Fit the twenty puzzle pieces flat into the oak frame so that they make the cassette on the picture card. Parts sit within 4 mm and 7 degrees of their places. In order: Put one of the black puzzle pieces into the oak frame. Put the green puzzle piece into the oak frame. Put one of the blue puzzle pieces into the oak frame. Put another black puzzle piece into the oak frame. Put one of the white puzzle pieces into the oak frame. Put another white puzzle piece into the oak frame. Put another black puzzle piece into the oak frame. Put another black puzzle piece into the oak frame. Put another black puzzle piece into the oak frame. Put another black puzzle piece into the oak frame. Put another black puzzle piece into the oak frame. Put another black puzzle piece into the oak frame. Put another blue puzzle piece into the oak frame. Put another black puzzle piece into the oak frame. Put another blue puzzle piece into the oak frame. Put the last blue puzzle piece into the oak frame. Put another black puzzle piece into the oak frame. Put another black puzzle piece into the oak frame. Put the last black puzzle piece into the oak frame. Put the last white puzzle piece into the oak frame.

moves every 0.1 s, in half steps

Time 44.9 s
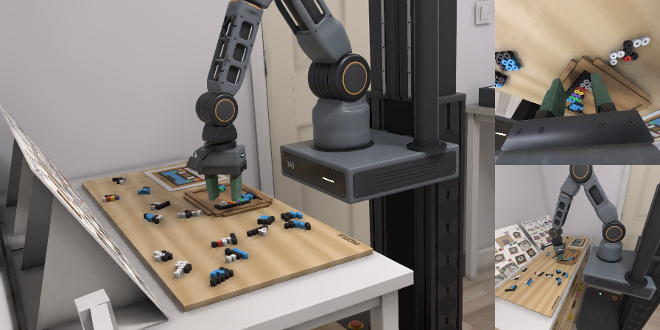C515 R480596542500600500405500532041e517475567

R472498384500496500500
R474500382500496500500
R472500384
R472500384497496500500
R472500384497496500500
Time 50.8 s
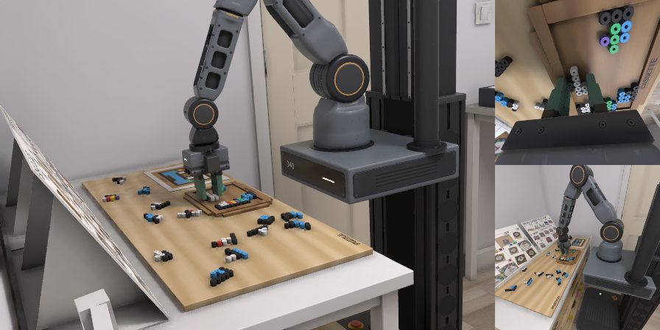C515 R470601566500600499590500544028e509477578

R500508500
hold
hold
R500500500500500500510
R500500500500500500505
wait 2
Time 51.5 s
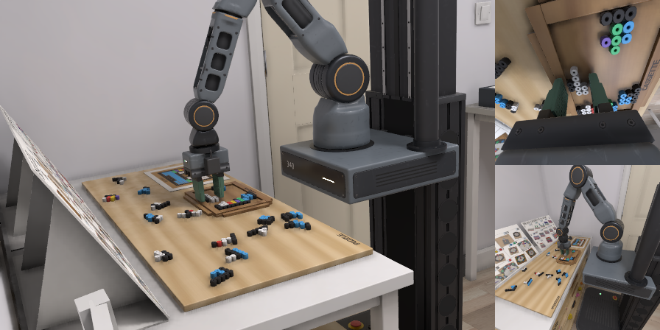C515 R470602566500600499590501544038e508477578

hold
R500492500
R499482499500500500508
R496474487
R493474470500498500500
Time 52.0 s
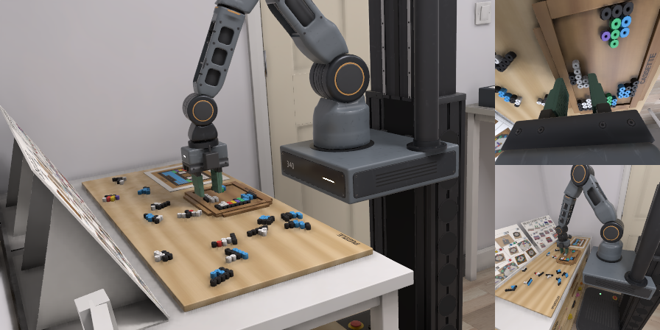C515 R469598564500600499590501544038e510476578

R486482438500494500500
R479490405500490500500
R475496387500490500500
R475498384500490500500
R474500385500490500500
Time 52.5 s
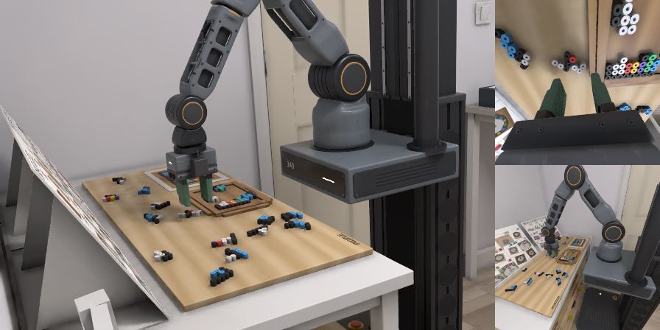C515 R464596538500600500586500551041e510479567

R472500384500490500500
R474500382499490499500
R475500384497490500500
R474502385499490501500
R474502385499490501500
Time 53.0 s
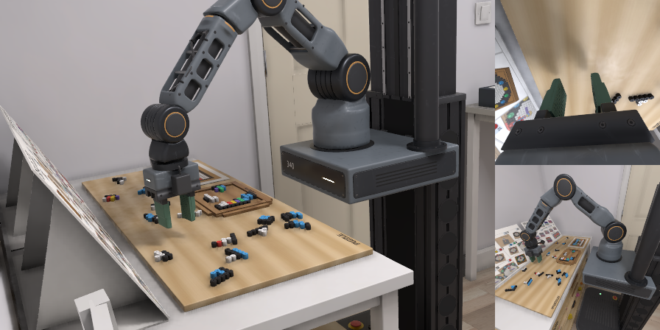C515 R458596511500600500581500558041e506490552

R475504392500490500500
R478508404499492499500
R483516426497494500500
R490522453499496501500
R494518477
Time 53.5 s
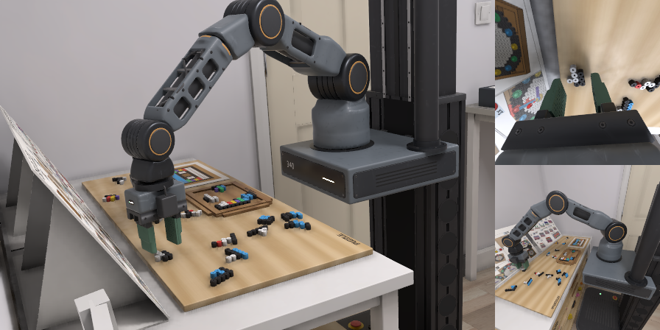C515 R453599489500600500577500564041e503504541

hold
hold
hold
hold
R500514500
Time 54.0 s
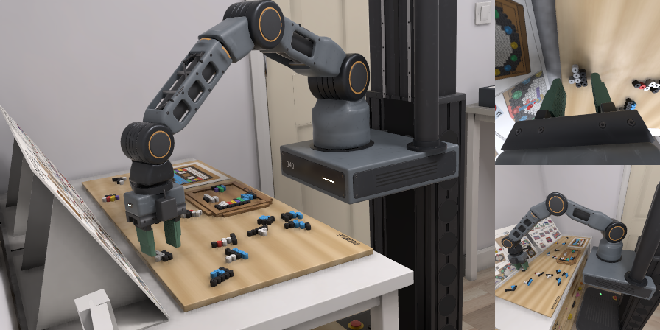C515 R453600488500600499577501564041e503506541

R499524501500500500482
R500520503
hold
R500500500
hold
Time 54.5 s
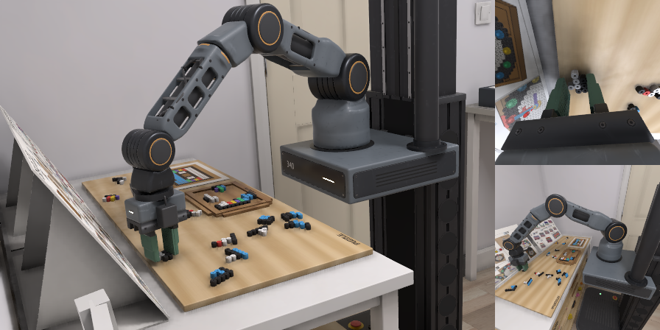C515 R453603488500600499577501564029e502507540

hold
R501498501
R500486500500500500494
R501472501500498500500
R501468513500488500500
R503472528500474500500
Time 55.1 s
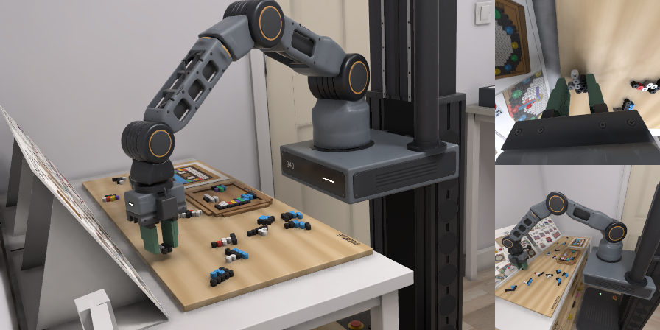C515 R453598489500600499575501566029e503504541

R505482557500450500500
R508490579500428500500
R511494593501416499500
R511498593501414499500
R511500593501414499500
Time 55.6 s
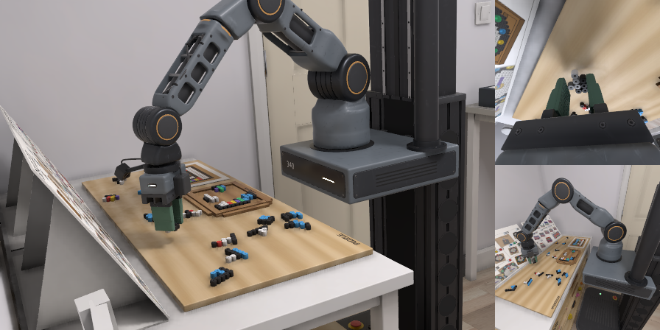C515 R455596507500600499530501595029e505492551

R511500593500414500500
R511500593500414500500
R511500593501414501500
R509500595503414500500
R509500595501414499500
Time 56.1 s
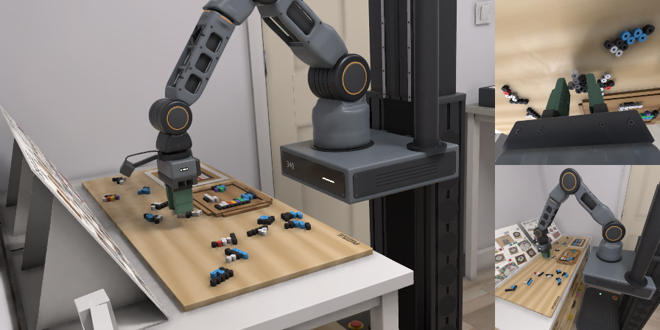C515 R458596533499600499448500586029e506483563

R511500593500414500500
R509498592500414500500
R509498592501414501500
R509500592501414501500
R511500593501414501500
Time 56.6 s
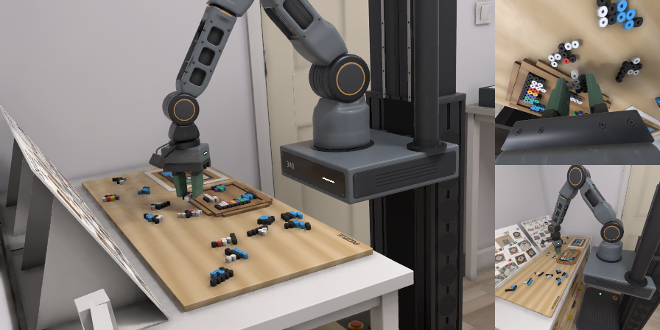C515 R460596558499600499403500525029e508478575

R511500593501416499500
R509504586501422499500
R508506574500430500500
R505512554501448501500
R504516533501468501500
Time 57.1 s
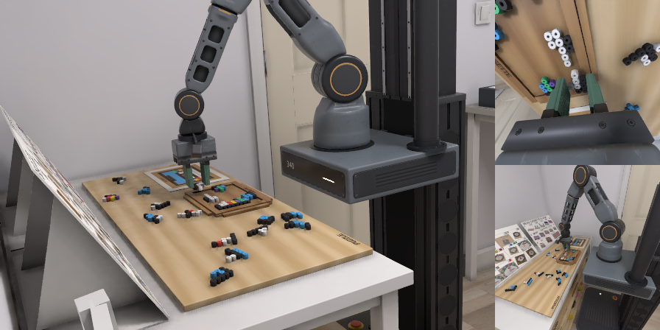C515 R462597578499600499407499462029e508476585

R501512516
R499504504500496500500
R500500500
hold
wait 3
R500502500
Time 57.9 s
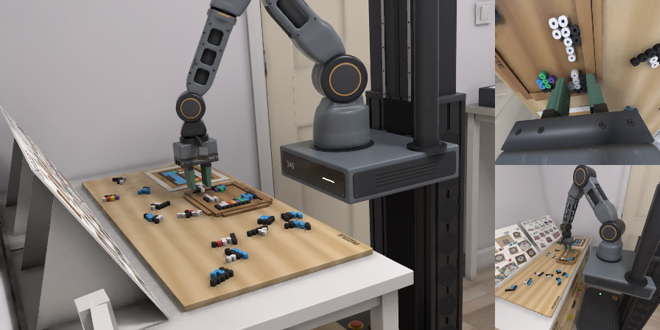C515 R463599580500600499410499457029e507477586

R500504500501500499500
R500506500
R500508500
R500512500
R500512500
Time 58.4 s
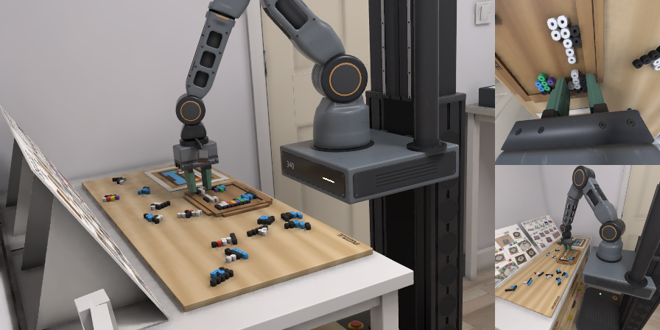C515 R463601580500600500410500456029e505478585

R500508500
hold
hold
R500500500500500500510
R500500500500500500504
hold
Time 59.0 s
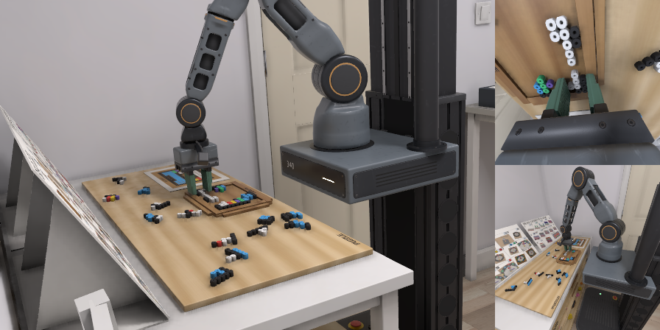C515 R463602580500600500410500457031e504479585

hold
hold
hold
hold
R500490500
R501480499500500500509
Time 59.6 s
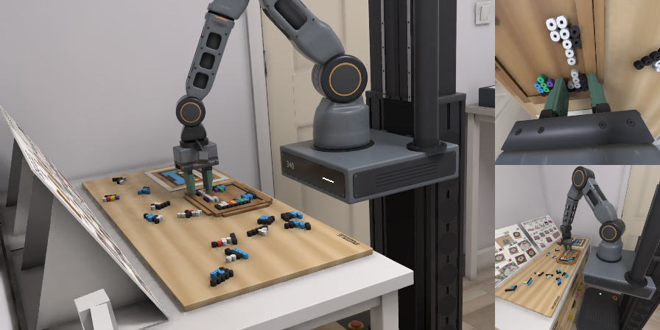C515 R463601580500600500410500457033e505478585

R506476489500506500500
R513476473500514500500
R529482444500532500500
R546488415500548500500
R553494397500556500500
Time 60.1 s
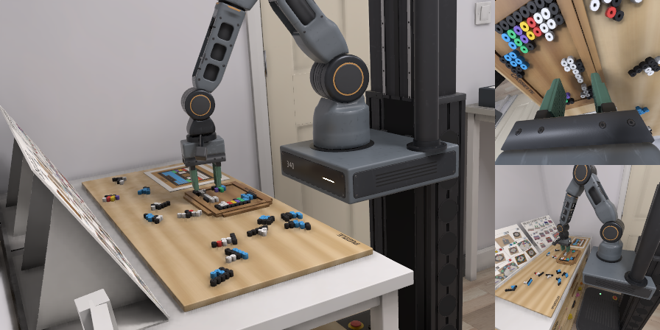C515 R470596566500600500402500481042e512474581

R553498394500560500500
R553500394500560500500
R556500394499560499500
R556500394497560500500
R553500394499560501500
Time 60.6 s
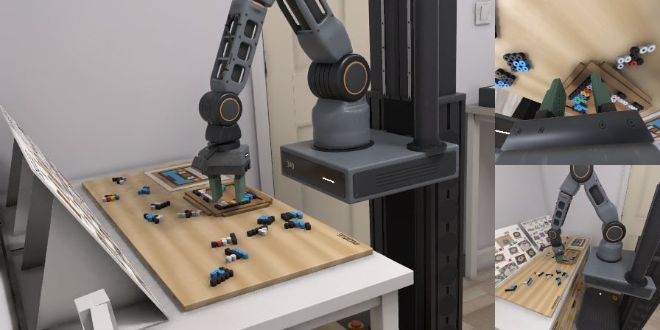C515 R483596542500600500404500529042e519474567

R554500393500560500500
R554500393499558499500
R550504400499556499500
R544508411499550499500
R534516432497538500500
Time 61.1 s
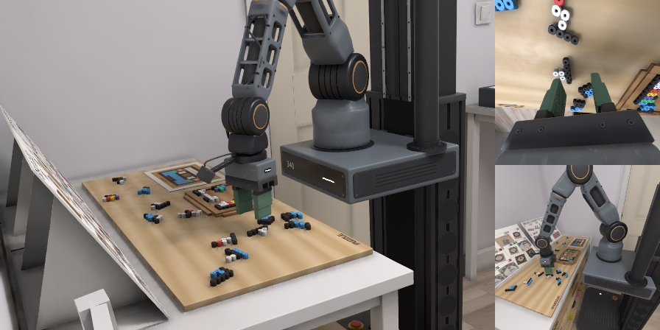C515 R497597514500600500433500574042e525477554

R521524456497524500500
R510520479499512499500
hold
hold
hold
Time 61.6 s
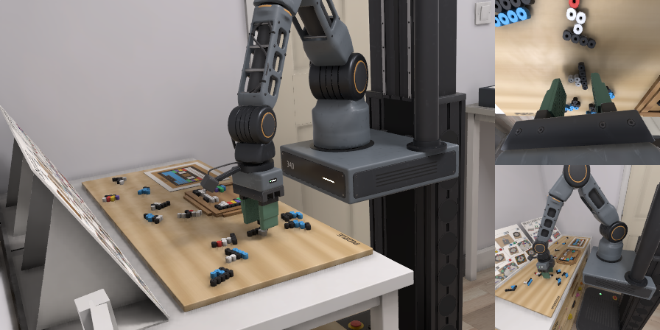C515 R499600510500600499439501579042e525480550

hold
R500514500
R500524500500500500482
R499520499
hold
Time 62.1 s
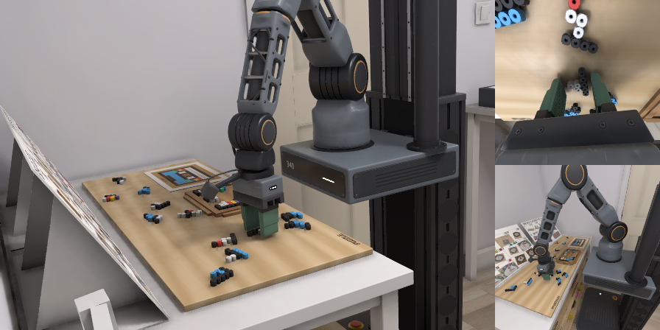C515 R499603510500600499439501579042e524482548

hold
R501500501
hold
R500498500
R500484500
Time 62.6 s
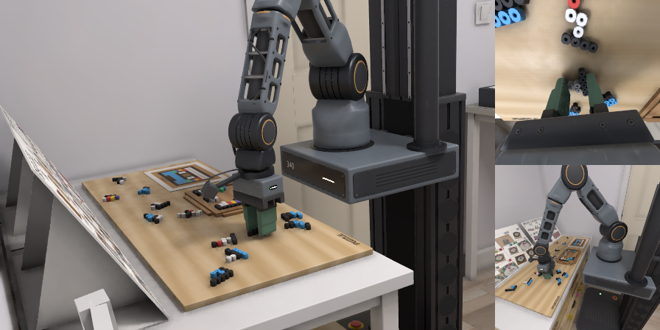C515 R499603510500600499439501579029e524481548

R499470501500498500494
R493468516500490500500
R481474532500474500500
R467482563500450500500
R454488590500428500500
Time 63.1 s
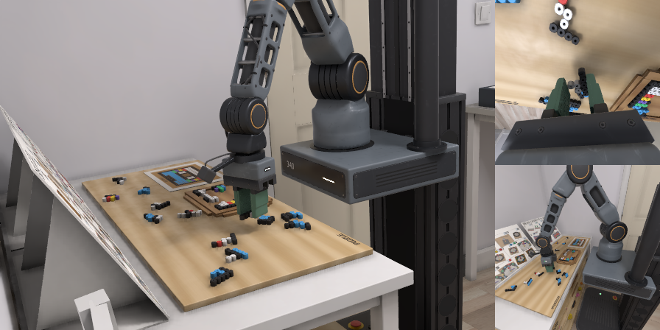C515 R494596519500600499421501561029e524477555

R446496604501416501500
R444500606501412501500
R444500606501412501500
R446500604501414501500
R450502597501420501500
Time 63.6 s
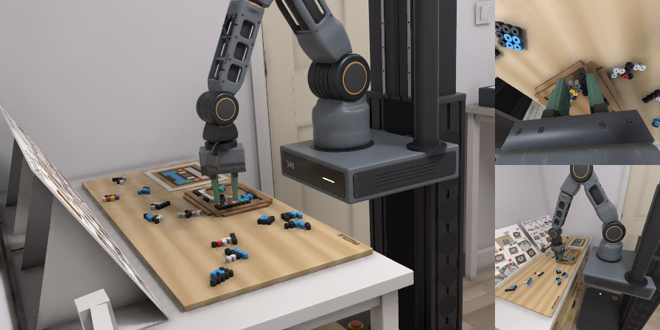C515 R480596546500600499401500488029e518474569

R456506586501430501500
R467512563501448501500
R479516538500468500500
R490514518500484500500
R497506506
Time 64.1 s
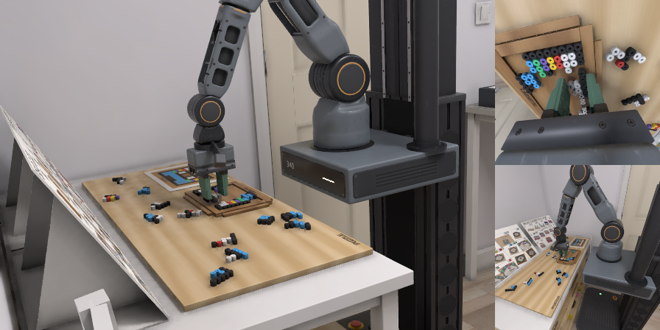C515 R473599558500600499410499456029e512475575

hold
hold
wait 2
R500502500
R500504500
R500508500
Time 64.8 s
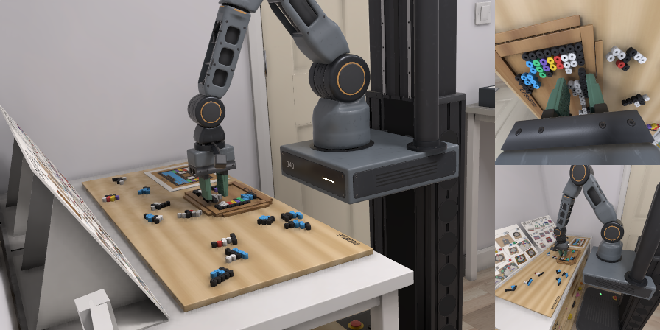C515 R474599558500600499410499456029e512475574

R500510500
R500510500
R500506500
hold
hold
R500500500500500500510
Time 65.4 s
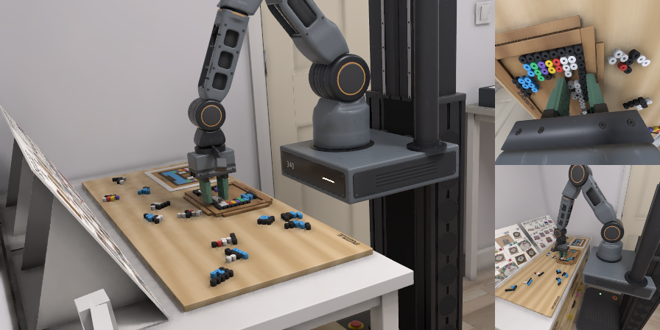C515 R474601558500600499410499456029e511476574

R500500500500500500504
hold
hold
R500498500
R500490500
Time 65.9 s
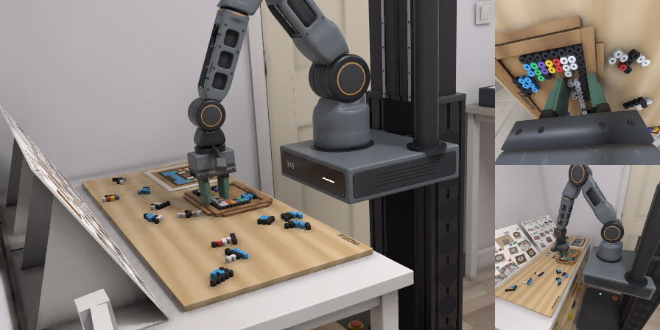C515 R474600558500600499410499456033e511476574

R500484494500500500529
R503480480501502499500
R504480456501506499500
R507484419500512500500
R512492390500518500500
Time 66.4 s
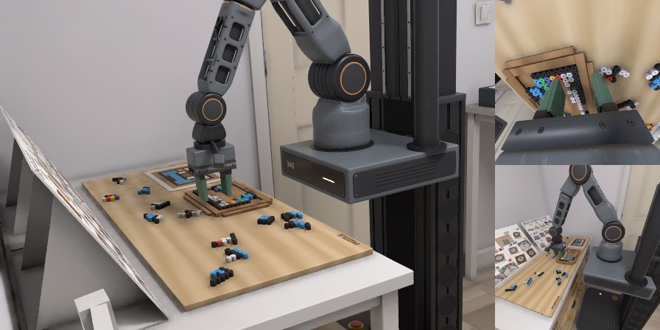C515 R475596546500600500408500461049e514475571

R515498376500518500500
R515500376499518501500
R516500377499518501500
R515502378499518499500
R513506386499518499500
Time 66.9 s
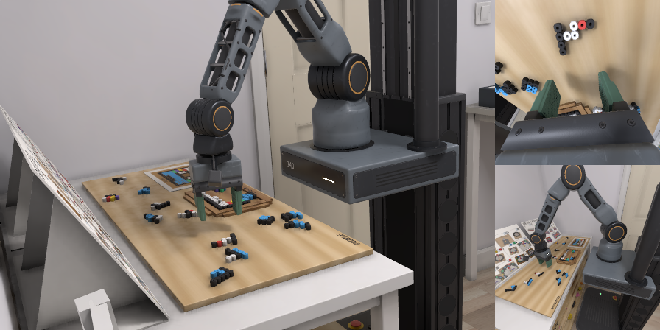C515 R479596514500600500403500477062e517480555

R510510405499516499500
R509520432499510501500
R506524460499506501500
R502516482
hold
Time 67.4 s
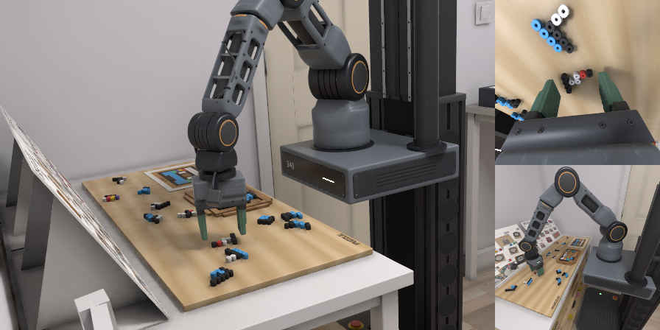C515 R481600501500600500401499484062e516487546

hold
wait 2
R499512501
R499522501500500500482
R500520500
hold
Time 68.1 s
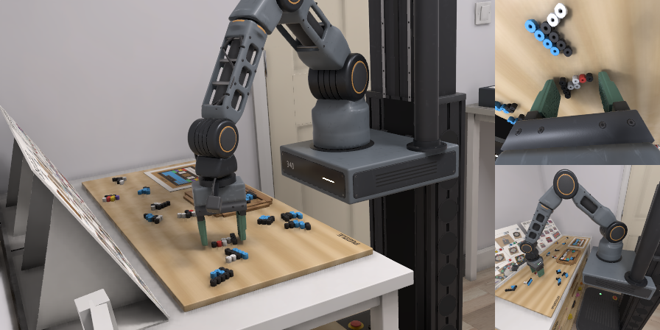C515 R480603501500600499401499484062e515489545

hold
hold
hold
R500498500
R500484500500500500494
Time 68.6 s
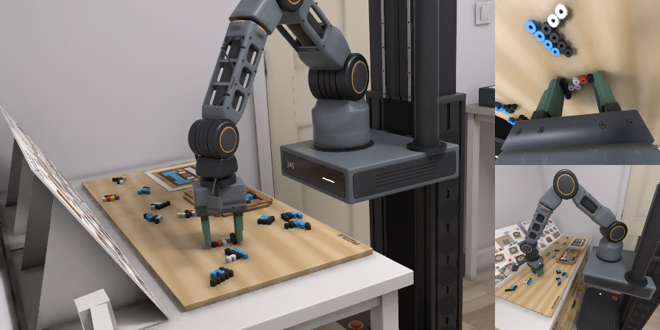C515 R481603501500600499401499484049e515489545

R500470503
R497468511500510500500
R496474524500526500500
R493482544501550499500
R490488564501570499500
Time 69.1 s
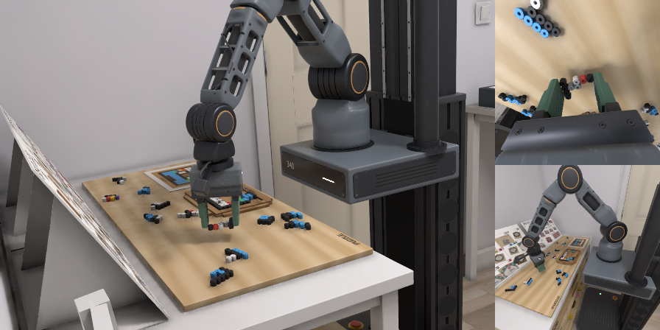C515 R480596508500600500400500509049e517484550

R487494575500582500500
R487498575500584500500
R490500575500584500500
R488500573500584500500
R487500575500584500500
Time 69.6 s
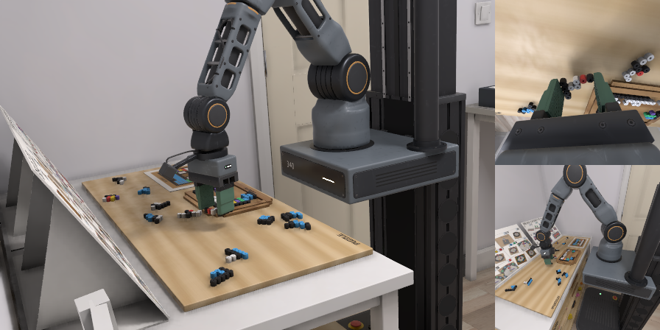C515 R476596528500600499434501576049e516479560

R487500575500582500500
R487500575501582499500
R487500575501584499500
R487500575500584500500
R490500575501582501500
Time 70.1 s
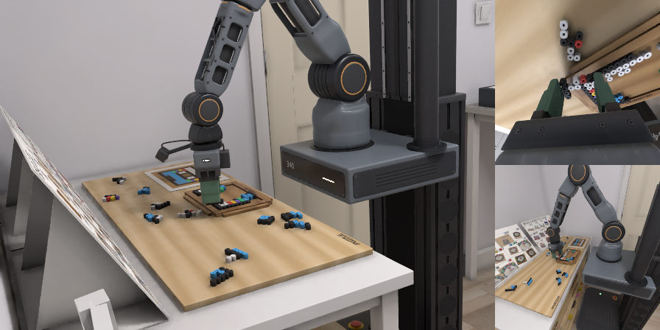C515 R473596547500600499504501600049e514476569

R490500575503582500500
R487500575501584499500
R487500575500584500500
R488500573501582501500
R488502568501576501500
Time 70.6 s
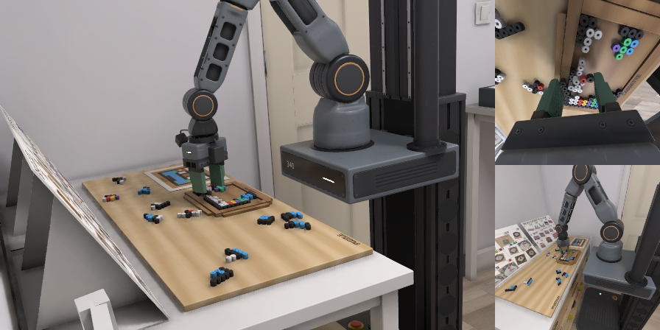C515 R470596565500600499566501575049e512474579

R488506559500566500500
R493512544500548500500
R497516525501530499500
R500512511501514499500
R499504504
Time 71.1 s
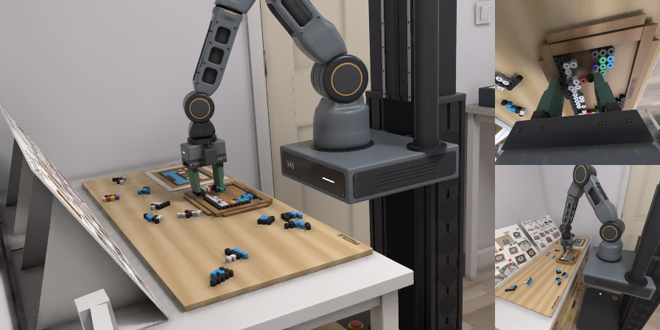C515 R468599575500600500590500544049e509475583

hold
hold
hold
R500502500499500501500
R499504499
R500506500499502501500
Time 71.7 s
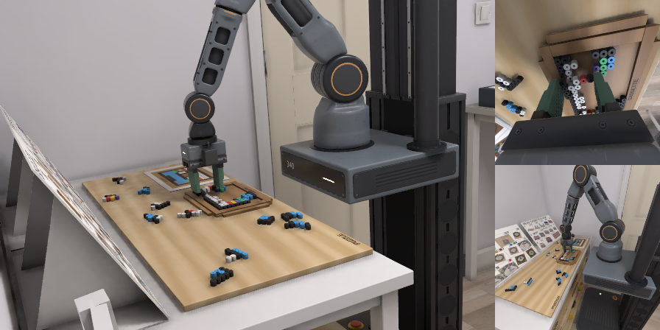C515 R468599575499600499590501544049e509475583

R500510500
R501512501
R500508500
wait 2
R500500500500500500510
R500500500500500500505
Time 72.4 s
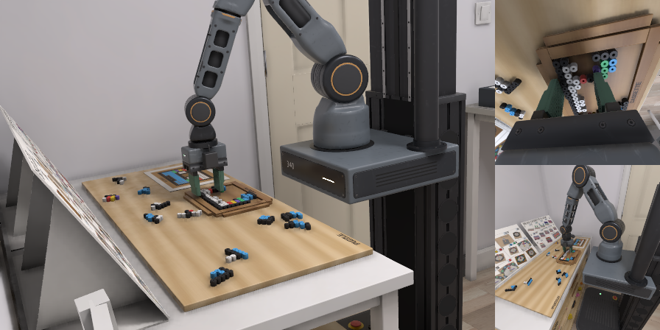C515 R468601575499600499590501544049e508476583

hold
hold
hold
hold
R500496500
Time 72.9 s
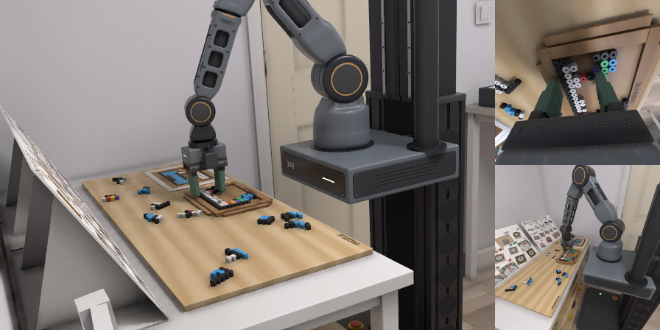C515 R468601575499600499590501544054e508476583

R500488500
R493482501500496500488
R479480504500490500500
R453482510500476500500
R419486515500460500500
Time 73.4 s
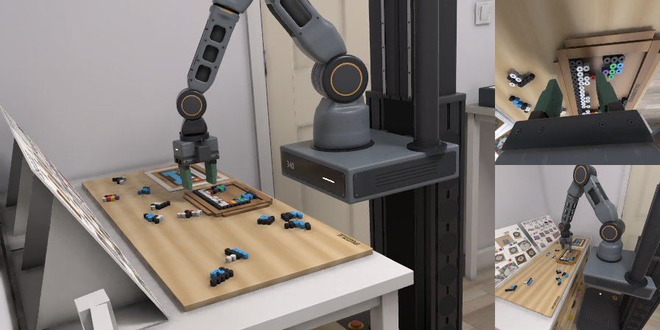C515 R461596576499600498584502554050e509476584

R395492519500450500500
R387498522501446501500
R388500523501444501500
R388500523501444501500
R387500522501444501500
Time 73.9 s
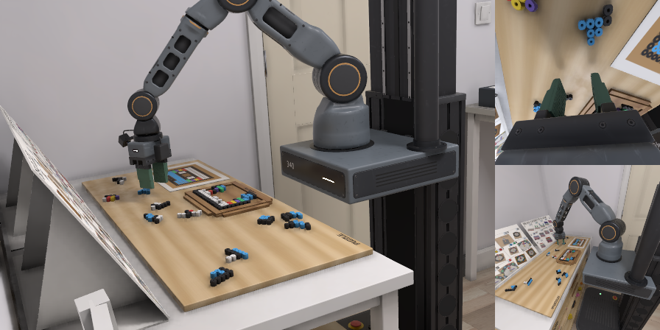C515 R435596581500600499552501585042e495487587

R387502522501444501500
R391504521500448500500
R401506519500452500500
R419512515501460501500
R445520510501472501500
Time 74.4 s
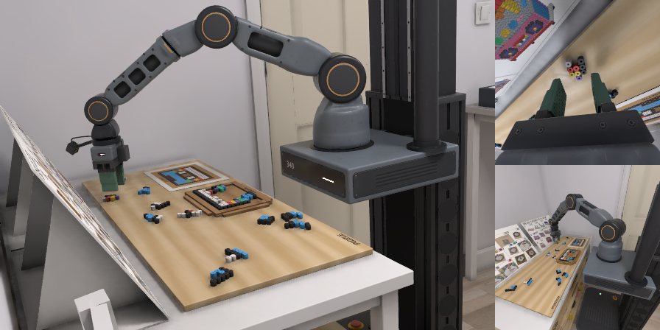C515 R407597586500600500507500600042e482505589

R469522506500484503500
hold
R497504500
hold
hold
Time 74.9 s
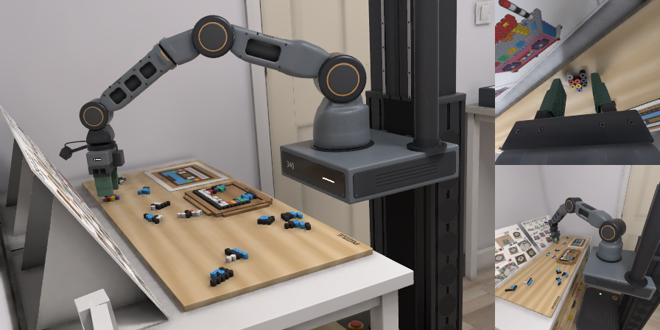C515 R405600587499600499503501600042e480510589

hold
hold
R500512500
R500522500500502500482
R501520499
hold
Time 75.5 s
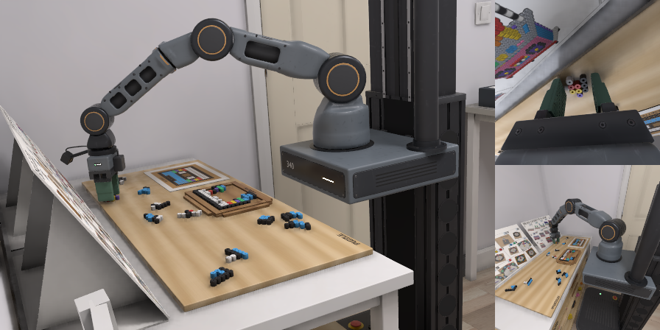C515 R405603587499600499504501600042e479512589

hold
hold
hold
R500496500
R500484500
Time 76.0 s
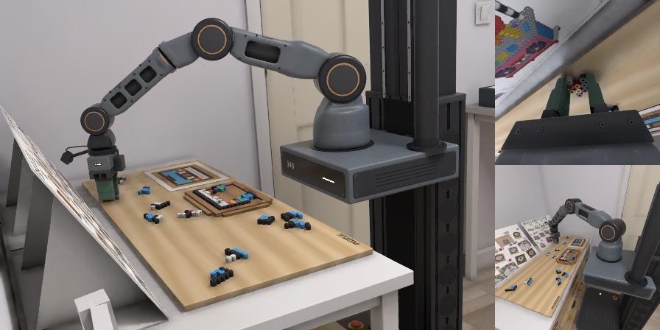C515 R405602587499600499504501600029e479512589

R503472500500500500494
R518468499500496500500
R541472499500490500500
R581482493500482500500
R615488491500474497500
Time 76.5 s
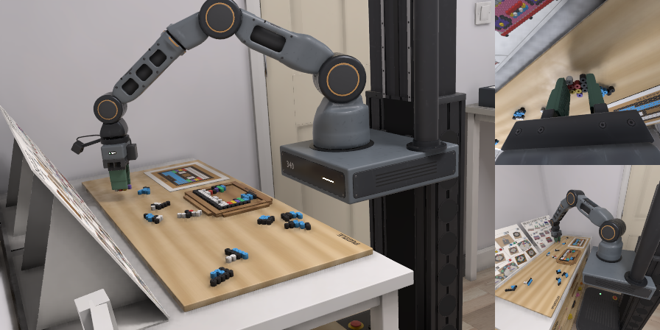C515 R417596586499600499495501600029e485500589

R634494488500470497500
R639496489501468499500
R639498489500468500500
R634500491499470499500
R626504491500472497500
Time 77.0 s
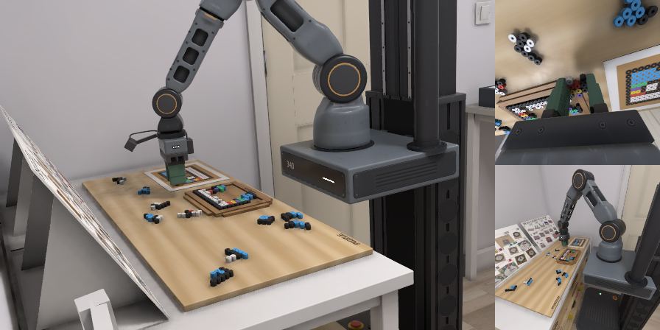C515 R448596584499600499470500595029e502480588

R610506492500474497500
R581510493501482499500
R550516496500488500500
R521512499
hold
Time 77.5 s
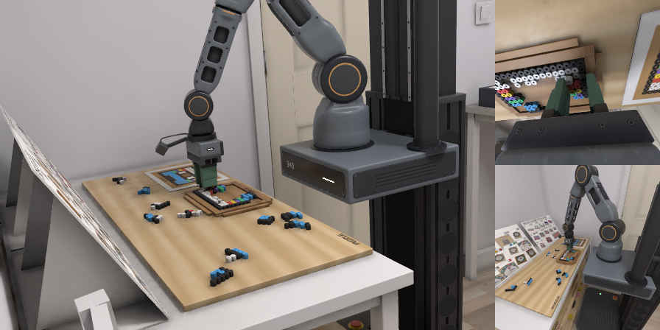C515 R467598583499600500456500590029e509475587

R500500500
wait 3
R500502500
R500504500
R501508499500500497500
R501510499
